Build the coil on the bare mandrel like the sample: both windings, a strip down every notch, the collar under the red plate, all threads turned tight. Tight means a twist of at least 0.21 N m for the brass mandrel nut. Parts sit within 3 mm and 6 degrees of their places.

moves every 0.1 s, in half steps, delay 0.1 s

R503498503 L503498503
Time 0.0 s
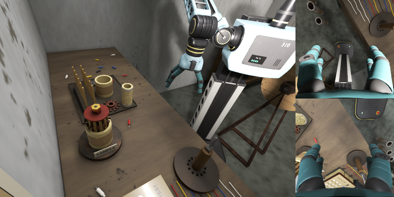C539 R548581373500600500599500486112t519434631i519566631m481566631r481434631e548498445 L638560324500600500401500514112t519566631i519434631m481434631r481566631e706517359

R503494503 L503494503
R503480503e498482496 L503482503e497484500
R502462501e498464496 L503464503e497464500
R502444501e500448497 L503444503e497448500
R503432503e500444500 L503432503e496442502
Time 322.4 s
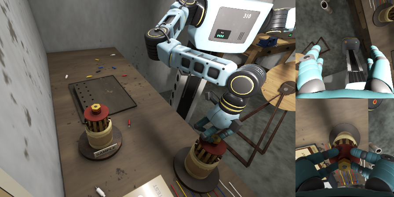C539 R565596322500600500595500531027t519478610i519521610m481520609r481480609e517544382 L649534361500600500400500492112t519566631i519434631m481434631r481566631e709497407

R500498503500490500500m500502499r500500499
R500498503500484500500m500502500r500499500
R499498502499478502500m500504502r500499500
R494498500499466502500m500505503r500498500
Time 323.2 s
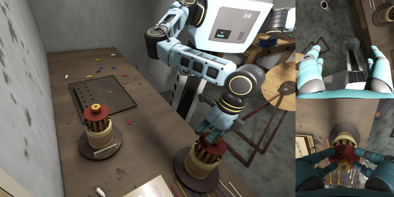C539 R564596322500600500577500563037t519473611i519527611m481526611r481476610e516543382 L649534361500600500400500492112t519566631i519434631m481434631r481566631e709497407

R489498485500374500500r500498501
R492500485500370500500
R494498482498370499500
R500498482498370499500
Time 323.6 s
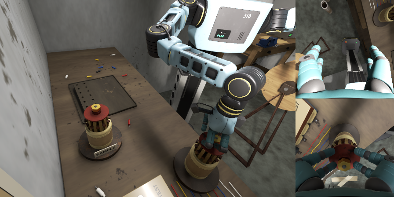C539 R562596319500600501518499598037t519473611i519527611m481526611r481473611e517542381 L649534361500600500400500492112t519566631i519434631m481434631r481566631e709497407

R503498481498368499500
R506498484499376502500
R509498487499390502500
R508498491499412502500
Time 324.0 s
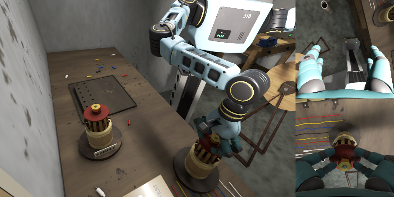C539 R563596315500600500449500586037t519473611i519527611m481526611r481473611e519540379 L649534361500600500400500492112t519566631i519434631m481434631r481566631e709497407

R507498495500438500500
R504498498500464500500
R502498501498482499500
hold
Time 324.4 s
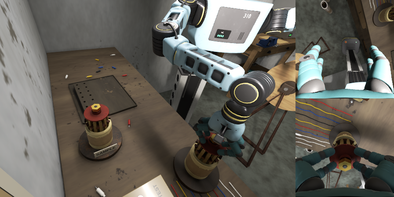C539 R564596314500600501423499563037t519473611i519527611m481526611r481473611e521539378 L649534361500600500400500492112t519566631i519434631m481434631r481566631e709497407

hold
R500500503500500500500
hold
hold
R499498502t500504498i500496498m500496498r500504498
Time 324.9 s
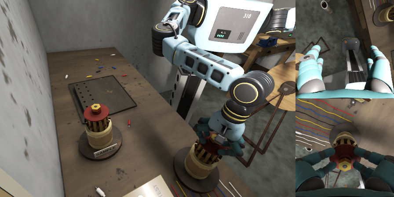C539 R564596314500600500421500562037t519473611i519527611m481526611r481473611e521539378 L649534361500600500400500492112t519566631i519434631m481434631r481566631e709497407

Rt500510498i500490498m500490498r500510498
Rt500510498
Rt500506499i500494499m500494499r500506499
R500498503500502500500t500505499i500494499m500500499r500500499
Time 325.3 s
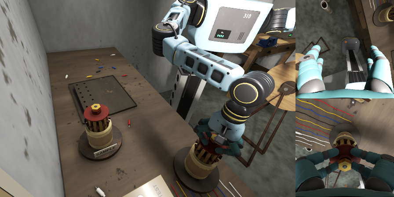C539 R564596314500600500422500562020t519482609i519518610m481520610r481480610e521539378 L649534361500600500400500492112t519566631i519434631m481434631r481566631e709497407

R500498503500504500500t500502499i500497499m500496498r500504498
R499498504500508500500t500506496i500491494m500488493r500512493
R499498504500510500500t500509492i500485488m500481486r500519486
R498498506500518500500t500510491i500484486m500478482r500521482
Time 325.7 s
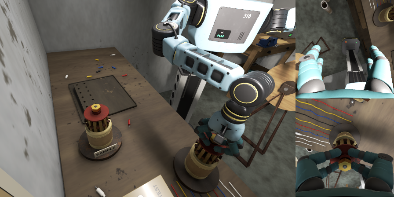C539 R564596314500600500423500564008t519487607i519512606m481519610r481481610e521539378 L649534361500600500400500492112t519566631i519434631m481434631r481566631e709497407

R498498506500526500500t500506495i500491493m500480484r500520484
R495498509500542500500t500502498i500500501m500483487r500517487
R495498512500560500500t500499500i500504505m500487491r500513491
R494498516500586500500t500496502i500508506m500491495r500509495
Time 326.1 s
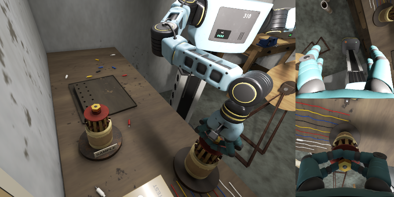C539 R563596315500600500435500576000t519492605i519504601m481519609r481481609e521539379 L649534361500600500400500492112t519566631i519434631m481434631r481566631e709497407

R494498519500606500500t500493503i500511507m500497498r500503498
R496498523500622500500i500508504m500496497r500504497
R498498524500628500500t500499500i500501500m500491495r500509495
R503498524500630500500t500505497i500493495m500486491r500515491
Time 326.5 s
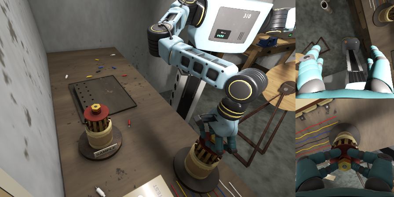C539 R562596317500600500489500599012t519485607i519513607m481519609r481480610e518540380 L649534361500600500400500492112t519566631i519434631m481434631r481566631e709497407

R506498524500630500500t500510493i500487489m500481485r500520485
R510498522500632500500i500488490m500480484r500521483
R513498519500630500500t500504496i500495496m500482486r500519485
R514496517500618500500t500500499i500501503m500485489r500517488
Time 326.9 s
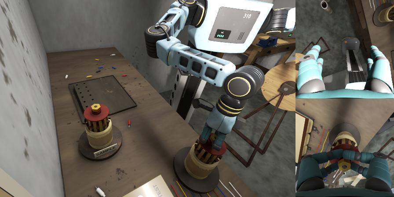C539 R563596320500600500558500581000t519492605i519503600m481518609r481481609e516542382 L649534361500600500400500492112t519566631i519434631m481434631r481566631e709497407

R512496513500600500500t500497501i500505505m500489493r500512493
R511498509501574498500t500495502i500509506m500494496r500507496
R508498507501550498500t500493503i500511506m500498499r500504498
R505498507500528500500t500497502i500505503m500494497r500508496
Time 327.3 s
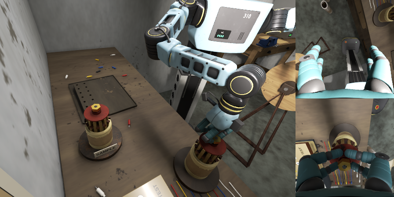C539 R565596322500600500591500541005t519488606i519509605m481519609r481479610e516544382 L649534361500600500400500492112t519566631i519434631m481434631r481566631e709497407

R502498504500514500500t500502499i500497498m500488493r500513492
Rt500508494i500489491m500482487r500520486
Rt500509492i500487489m500479483r500523482
Rt500506495i500492493m500480484r500522483
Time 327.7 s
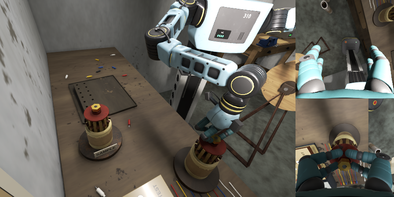C539 R565596322500600500594500533000t519490605i519506602m481519609r481480610e517544382 L649534361500600500400500492112t519566631i519434631m481434631r481566631e709497407

Rt500502498i500499501m500482487r500519486
Rt500500499i500502503m500484489r500517488
Rt500492503i500510508m500493496r500509495
Rt500484507i500520511m500504502r500497501
Rt500482507i500522509m500508503r500492502
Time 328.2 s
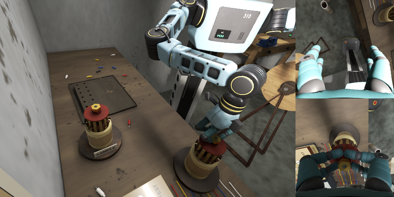C539 R565596322500600500594500533005t519487606i519508605m481520610r481479610e517544382 L649534361500600500400500492112t519566631i519434631m481434631r481566631e709497407

Rm500509503r500492502
Ri500509502r500493502
Rm500503501r500497501
Rr500499500
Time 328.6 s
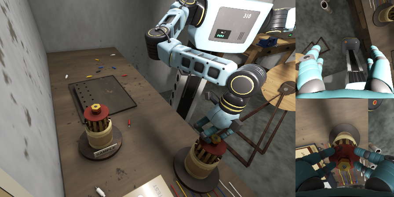C539 R565596322500600500595500532039t519472612i519527612m481528613r481472612e517544382 L649534361500600500400500492112t519566631i519434631m481434631r481566631e709497407

R500492503
R500480503
R500464503r500501500
R500448503r500500501
R498430509r500499500
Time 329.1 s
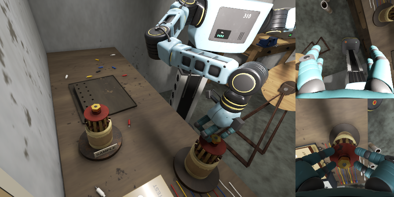C539 R565593322500600500595500532040t519472612i519528612m481529613r481472612e517543382 L649534361500600500400500492112t519566631i519434631m481434631r481566631e709497407

R497410519r500499500
R495408543
R489420577e453474520
R484444605e435480536
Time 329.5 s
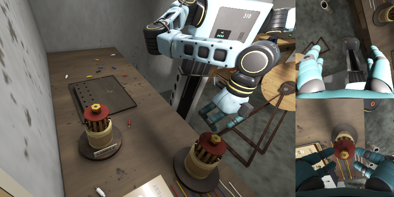C539 R565581325500600500595500532040t519472612i519528612m481529613r481472613e515539382 L649535361500600500400500492112t519566631i519434631m481434631r481566631e709497407

R480464618
R481478611
R486486593
R491492566
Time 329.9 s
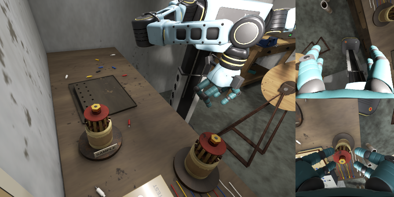C539 R562573341500600499595500532040t519472612i519528612m481529613r481472613e504536388 L649534361500600500400500492112t519566631i519434631m481434631r481566631e709497407

R496496539
hold
hold
hold
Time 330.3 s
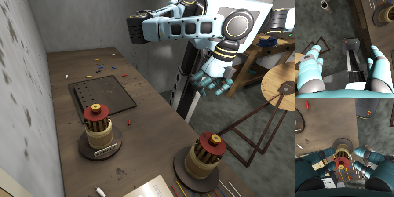C539 R561572349500600500595500532040t519472612i519528612m481529613r481472613e500536391 L649534361500600500400500492112t519566631i519434631m481434631r481566631e709497406

hold
hold
hold
hold
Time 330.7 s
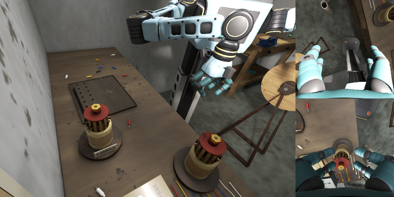C539 R561572350500600500595500532040t519472612i519528612m481529613r481472613e500536391 L649534361500600500400500492112t519566631i519434631m481434631r481566631e709497406

hold
hold
hold
hold
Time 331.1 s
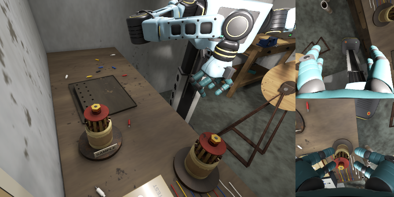C539 R561572350500600500595500532040t519472612i519528612m481529613r481472613e500536391 L649534361500600500400500492112t519566631i519434631m481434631r481566631e709497406

done
